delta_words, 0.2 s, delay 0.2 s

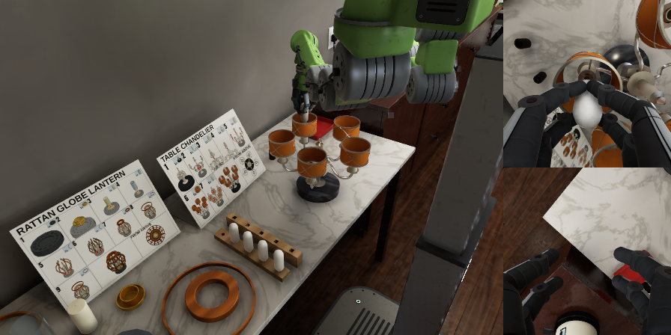R 496 576 1374, 0 100 -1, -100 0 -9, 60, tips 19 -38 147, 18 38 147, -18 38 146, -18 -38 147. L 153 636 1236, 0 100 -3, 50 -3 -87, 0, tips 20 6 146, 18 -8 146, -18 -7 145, -18 8 146. Base. Camera 923, -5 58 81, 100 8 0

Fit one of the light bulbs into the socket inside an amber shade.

R right 0 tipaway 0 open 1i500500500m500500500r500500500 L down 19 near 1 tipaway 0t499496498i500507497m500506497r500494498 B500500500
